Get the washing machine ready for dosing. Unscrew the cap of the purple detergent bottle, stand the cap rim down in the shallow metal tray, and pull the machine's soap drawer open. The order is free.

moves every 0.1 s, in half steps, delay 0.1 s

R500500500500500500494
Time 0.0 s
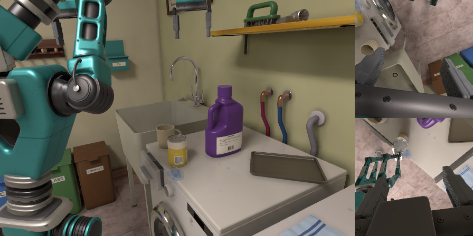C519 R512499449500600499598500482094e446463422 L411499451500600500402500518094e340462440

R504504502
R510512507500504500500
R521522516500508500500
R533534522500510500500
R547546530500514500500
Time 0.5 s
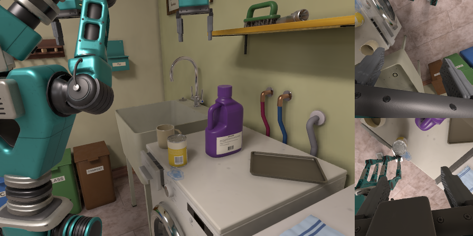C519 R517504452500600499597500477088e450465425 L411499451500600500402500518094e340462440

R559558538500520500500
R564568541500522500500e560534532
R566572542502524501500e564540530
R563572539503524499500e561546530
R558574536501524498500e556548528
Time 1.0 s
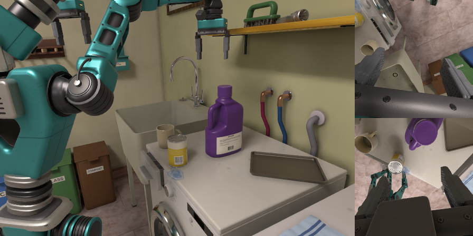C519 R532520462499600500591500459088e463473433 L411499451500600500402500518094e340461440

R547570530500522500500e545546522
R536560522500518500500e536538517
R525546513501512498500
R516530509503508499500
R507516504
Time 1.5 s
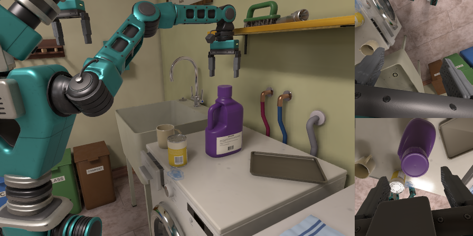C519 R543537468500600500583500444088e475484438 L411499451500600500402500518094e340461439

hold
hold
hold
hold
R500502500
R500510500
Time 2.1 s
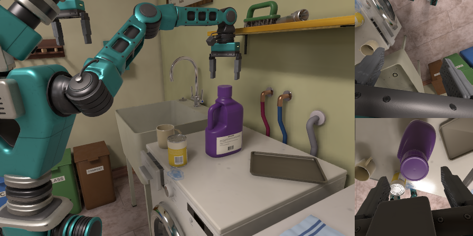C519 R543538468500600500583500444088e476485439 L411499451500600500402500518094e340462440

R499520502
R501536503
R502548501500498500488
R500546500
R500536500500498500500
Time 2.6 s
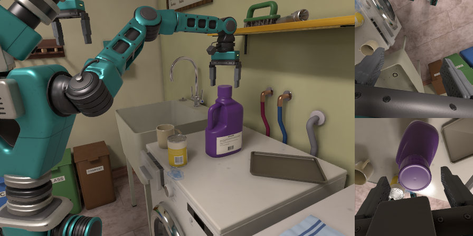C519 R544548469500600500583500444088e475488441 L411499451500600500402500518094e340462440

R500524500
R500514500500498500460
R500506500500500500460
R500502500500500500460
R500500500500500500460
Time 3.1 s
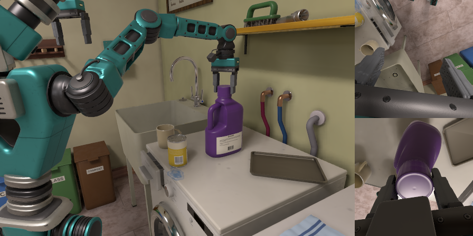C519 R544552469500600500584500445057e475489442 L411499451500600500402500518094e340462440

R500498500500500500490 L502502501500498500468
R500496500498500499490 L509508505500494496500
R500492500498500499490 L519516508499488488500
R496484500500502500500 L530530512499476481500
R490476502501504498500 L545542517498466474500
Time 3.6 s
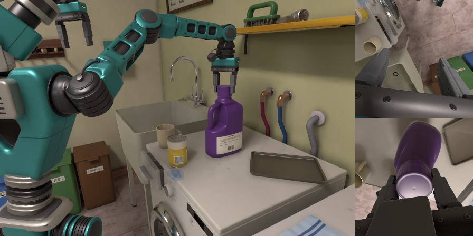C519 R543551469500600500583500445056e475489442 L416503452508600500401508507070e339462441

R478474504501510498500e480480496 L560556523494456465500e490504510
R463476505500516500500 L572568527489450458500e491506513
R448482508499522502500 L578576528484446453500e495510518
R435490511499528502500 L580580529479446450500e502512522
R428494511500530500500 L578580528474448452500
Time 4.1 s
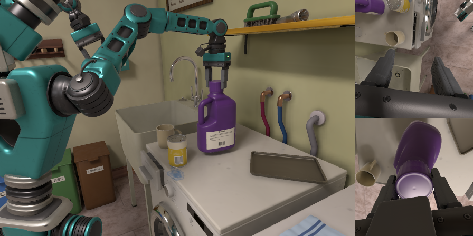C519 R534547470500600500574500433056e467485443 L434520459542591501415539465062e338464444

R431496511500530500500 L577580526471450453500
R441500509500526500500 L576582523468454453500
R453506507500520500500 L575580522464460453500
R470512505500514500500 L573580521463464455500
R483514502499508502500 L574578519462468457500
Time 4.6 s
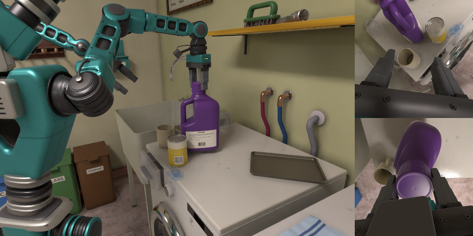C519 R518548473500600500556500417056e450483446 L455543466576565502461548422062e347471454

R493512501 L573574516461474459500
R497510501 L569572515462478461500
R500506500 L566566513464482465500
R501504498 L563560509467484469500
Re502496496 L560552507469488472500
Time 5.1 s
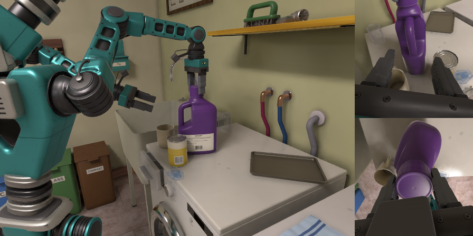C519 R516552473500600500554500416056e448485448 L476564470595532504497521402062e360510475

L555546507473492474500
L544538508479494480500
L534530505483496484500
L524520502490498490500
L515512501494500494500
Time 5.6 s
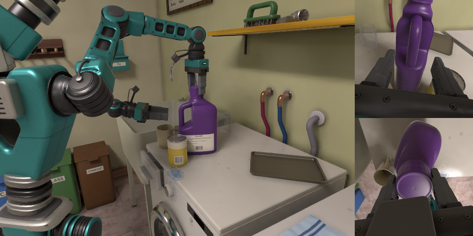C519 R516552473500600500554500416056e449484447 L487573472599516504504502400062e363542476

L506504501
L500502500498500499500
hold
hold
L511500501
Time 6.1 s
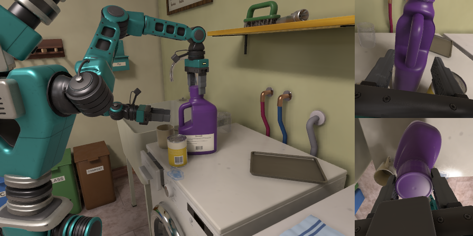C519 R516552473500600500554500416056e449484447 L488574472599515503503500400062e363545475

L526504503
L543506500
L555508503500498500484
L554506502
L542504502
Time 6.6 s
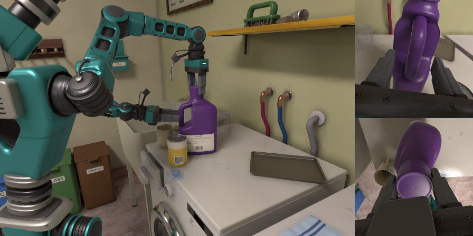C519 R516552473500600500554500416056e449484447 L500576473599515504504500400052e374552467

L529504502
L515502501500500500460
L506500501500500500460
L502500501500500500463
hold
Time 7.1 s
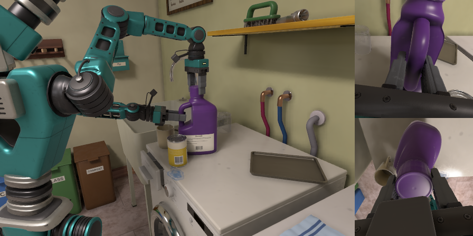C519 R517552473500600500554500416056e449484447 L504576473599515504504500400025e378555463

R498498499500500500500
hold
R498498499500498500500
R498498499500484500500
R498498499498466499500
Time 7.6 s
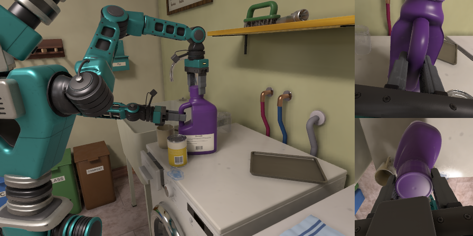C519 R516552473500600501558500418056e448484447 L504576473599515504504500400024e378556463

R498496499498438499500e509484487
R500496500500414500500
R501496498500402500500
R499498497501396498500e516474475
R498498499499394497500
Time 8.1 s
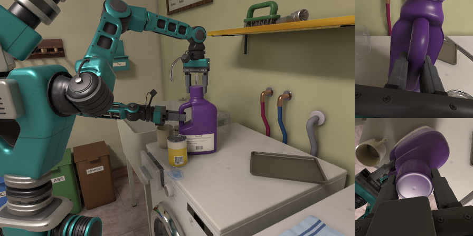C519 R516552473499600500599501485056e452478442 L504576473599515504504500400024e378556463

R500496500499396497500e507488488
R500498500501396498500e498498499
R500498500501394498500e495502502
R500498500502394496500e496500500
R500496500502394496500e496498498
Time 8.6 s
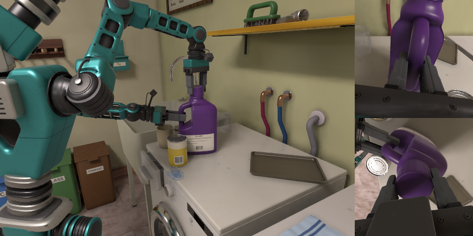C519 R516552473499600499565501576056e454477440 L504576473599515504504500400024e378556463

R500498500502394496500e496498500
R500498500503394499500e499496497
R500498500503394499500e501494494
R499496502503394499500e497496496
R499496502503394499500e496498498
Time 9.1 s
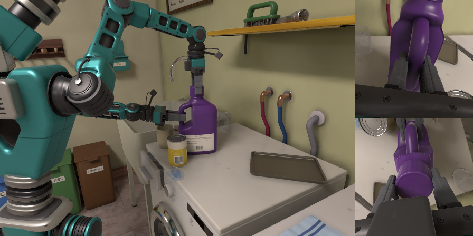C519 R517551473499600499469501595056e454477440 L504576473599515504504501400024e378555463

R497498501503394499500e497496496
R498498499503394499500e500494496
R498496499502394501500e499496497
R499496502502394501500e501498498
R497498501504394502500e502498496
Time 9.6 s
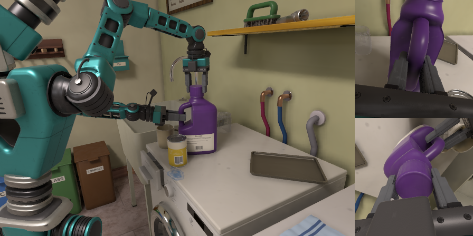C519 R517551473501600499403501523056e453477440 L504576473599515504504500400024e378555463

R498496499504394502500e503496495
R498496499502394501500e502498496
R497496501501396503500e503500499
R497494501501400503500e505496496
R498482499501418503500e500494496
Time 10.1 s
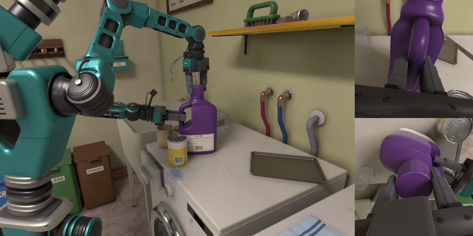C519 R516550473500600500428500430056e453476439 L504576473599515504504500400024e378555463

R499470497500442500500e498494495
R500456500500468500500
R500448500500488500500
R501458498
R498472499
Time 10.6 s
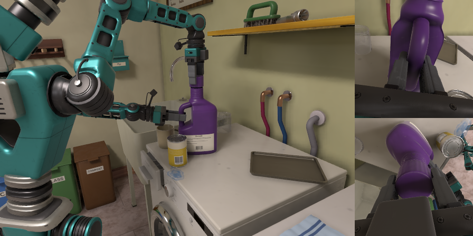C519 R516539473500600500451500413056e453474437 L504576473599515504504500400024e378555463

R500486500
R500496500
hold
hold
R507494495500510500500 L500498500500500500518
R521490486500522500500
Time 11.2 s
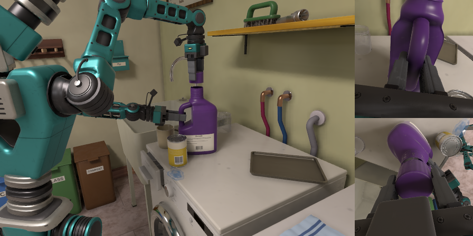C519 R517538473500600500450500414056e453473436 L504576473599516504504500400024e378555463

R538494475500538500500
R553506465500550500500 L498502499
R567526456500554500500 L491500500
R576544452500554500500 L480498499
R575560454500548500500 L461496497
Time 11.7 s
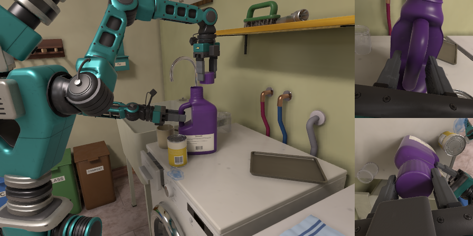C519 R530540464500600500419500442056e464477438 L503576473599515504504500400042e376553465

R571574456500540500500 L442494494498500499500
R567580459500534500500 L425498487494498499500
R565582460499530497500 L412506478488496498500
R564584462499528497500 L405520469479494498500
R560586464501528498500 L405536465471492496500
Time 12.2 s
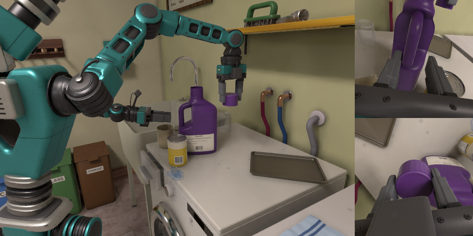C519 R550562452500600500403500475056e481490439 L483576469599515506507493401042e358545477

R560588464500526500500 L411552463461490493500
R559590466500524500500 L416564466455488492500
R556590467501524498500 L424576473450488491500
R556590467501524498500 L434582478447488490500
R555588470501524498500 L448582483448488488500
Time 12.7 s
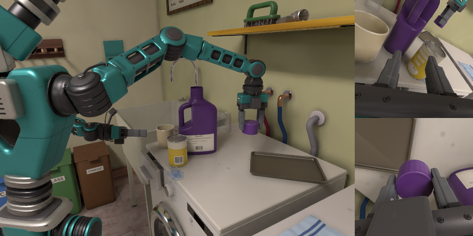C519 R565584443500600499400500497056e496505436 L462591461599512510515457411042e339565475

R549582472500524500500 L459578487450490487500
R536564479502518501500 L472566494458492489500
R525548486503514499500 L479556498468492492500
R521540491501512498500 L484550500472492494500e487548427
R517534493500510500500 L488552501470494493500e499514477
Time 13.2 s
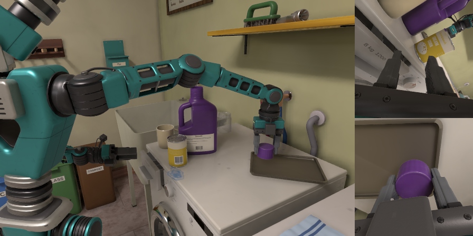C519 R576604436500600500401500517056e508525427 L451610458599507516515423439042e325593449

R512528495500508500500 L493550501469494490500e509492516
R506524497 L494556503464494487500e522486527
R503520499500502500500e500526496 L494568506454494484500e515490515
R501516498e498522499 L499574506451494485514e545496508
R500512500e496516500 L502572508453494486500
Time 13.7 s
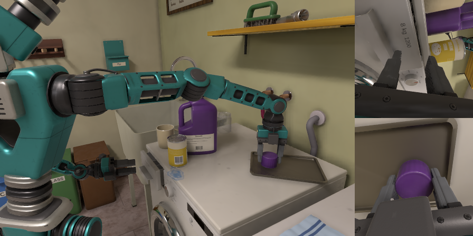C519 R579612434500600500403500523056e510536423 L448629459598503520508404474042e331593450

L504556509461494488500
L504540505474496493500
R500508500 L503522504486498497500
L502510501494498499500
hold
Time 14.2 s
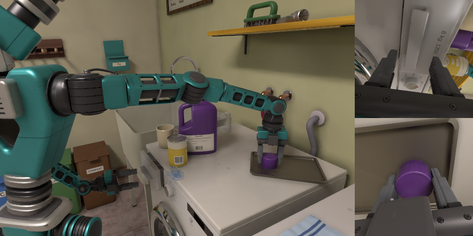C519 R579613434500600499403500523056e510536423 L449640461597500523500400499056e339593448

hold
hold
hold
R500504500502500501515 L511500506
R500500500 L521498511500502500500
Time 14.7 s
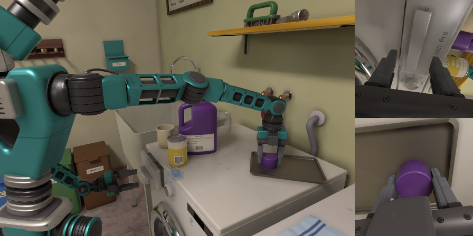C519 R579613434500600499403500523056e510537423 L449641461597500524500400500056e339594448

L533498515
R500498500500500500515 L538498518500500500488
R500490500 L536498517
R500478500 L531500514
R499462502 L520500509
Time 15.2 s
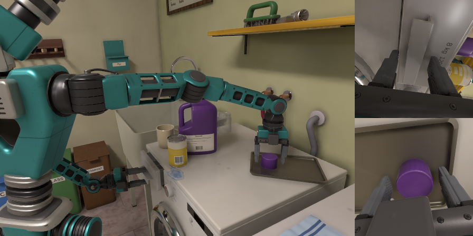C519 R579610434500600500403500524080e509534424 L459640466597500523500400500044e351592448

R499446502500498500500 L511498506500500500460
R493432505500492500500 L505500503500500500460
R485422510500484500500 L504498502500500500465
R473418522500472500500
R461418531500460500500
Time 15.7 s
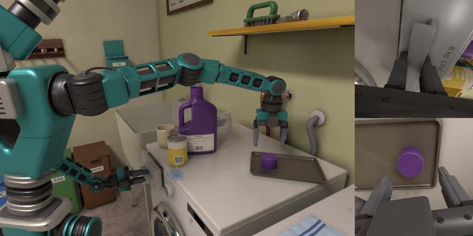C519 R577593436500600500401500514080e507523428 L461640466597500523500400500024e353591447

R451418537500450500500
R444418540498446499500
R441420543498446499500 L495498497
R439420542499446502500 L486498492
R437420541499448502500 L472498485
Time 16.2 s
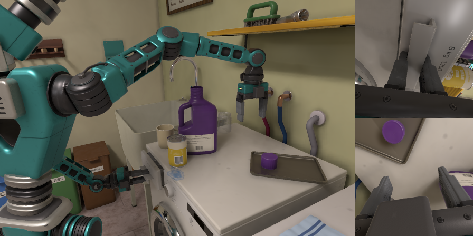C519 R561568448500600500408500461080e489499439 L459640466597500523500400500024e351592448

R435420540500452500500 L459498480
R433422541500454500500 L444498472
R433424541499456502500 L431498468
R430428542499456502500 L426498465
R425434542500456500500 L426498465
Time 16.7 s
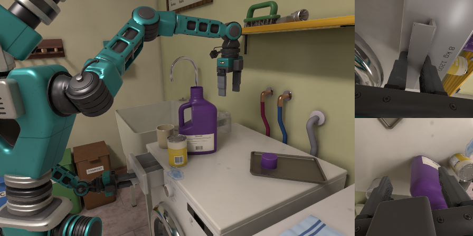C519 R544549459500600500431500428080e474487441 L445640459597500523500400500024e337594448

R420442543500458500500 L426498465
R418452542499460502500 L431498468
R423468538500464500500e442476494 L443498474
R430482533500472500500 L456498481
R450492525500480500500 L473498488
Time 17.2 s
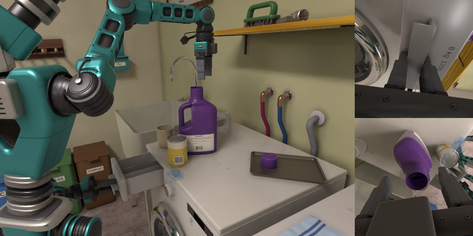C519 R521535471501600500465500406080e453477441 L426640450597500523500400500024e317593446

R469500515499488502500 L485498494
R486504506
hold
hold
hold
R502508501 L499498502500500500532
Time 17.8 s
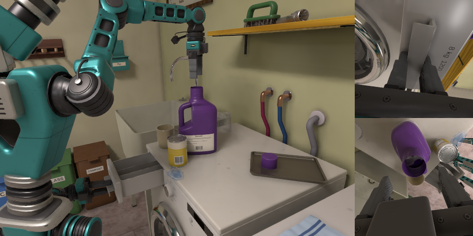C519 R516535473500600500470500405080e450477441 L424640449597500523500400500024e315593446

R502520501
R500538500
R502550501 L497502501
R502552501 L489502494
R503548499500500500490 L476502489
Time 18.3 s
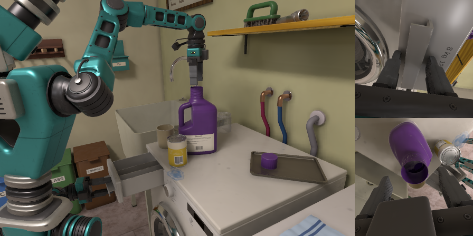C519 R517545473500600500470500405080e450480443 L424640449597500523500400500052e314593446

R500538500 L462502482
R500528500 L456500481
R500520500 L461500484
R500514500500500500460 L470500488
R500506500500500500460 L485500494
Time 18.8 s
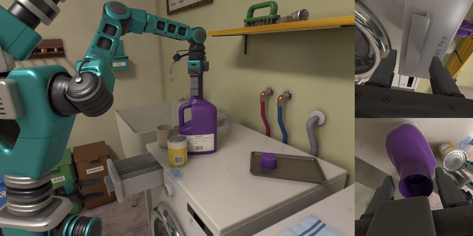C519 R517553473500600500470500405066e451482445 L414640445597500523500400500056e306591445

R500500500500500500460
R502498501501500498460 L501500498
R502498501501500498490
R500494500500500500490
R500490500500500500490
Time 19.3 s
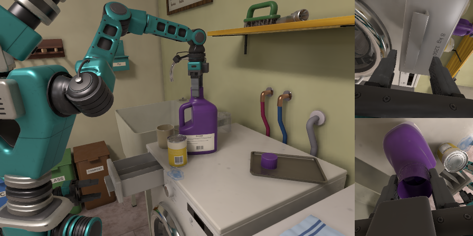C519 R517554473500600500470500405052e451482445 L413640444597500523500400500056e306591444

R504482500
R510476498500498500500
R522478496500494500500
R537478495503490499500
R552484492503486499500
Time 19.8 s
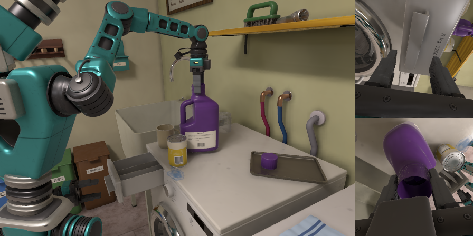C519 R521550473500600499473499404052e456481444 L413640444597500523500400500056e306591444

R563490488501480498500
R567500486500472500500
R564504487500466500500
R552510487500468500500
R537512490501474498500
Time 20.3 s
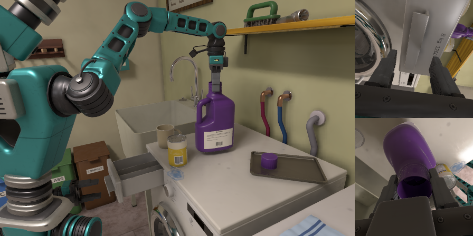C519 R538550469500600500498500400052e472485441 L413640444597500523500400500056e306591444

R519514494501482498500
R509512496500490500500
R504506497
R500504500500498500514
R498502499
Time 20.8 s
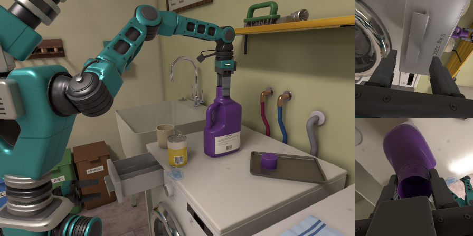C519 R543554468500600500510500401052e475487440 L413640444597500523500400500056e306591444

hold
hold
R500500500500500500514
R500490500
R500474500
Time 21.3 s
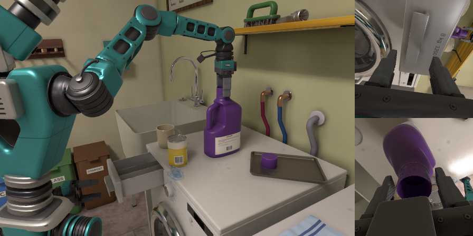C519 R542554468501600500511500401075e475486440 L413640444597500523500400500056e306591444

R500454500
R500438500
R500432500
R500434500
R500450500
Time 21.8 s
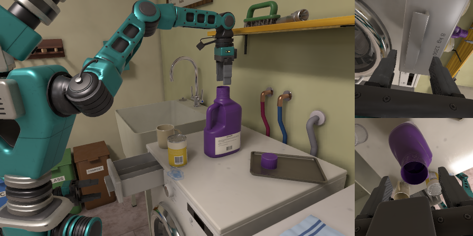C519 R542538468501600500511500401080e475483437 L413640444597500523500400500056e306591444

R500468500
R500486500
hold
hold
hold
hold
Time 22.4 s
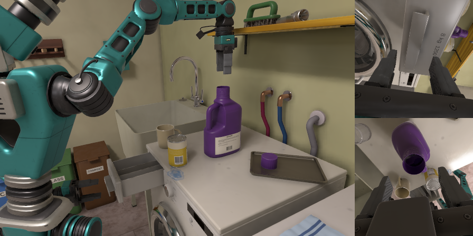C519 R542532468501600500511500401080e476482436 L413640444597500523500400500056e306591444

hold
hold
hold
hold
hold
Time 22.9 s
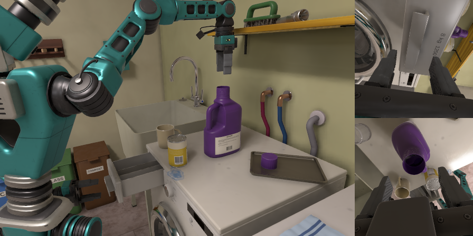C519 R542532468501600500511500401080e476482436 L413640444597500523500400500056e306591444

hold
hold
hold
hold
hold
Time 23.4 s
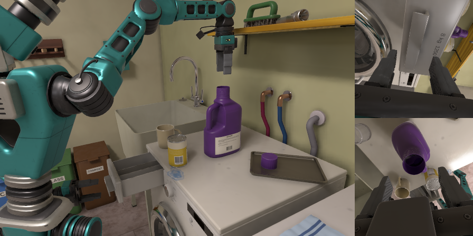C519 R542532468501600500511500401080e476482436 L413640444597500523500400500056e306591444

done
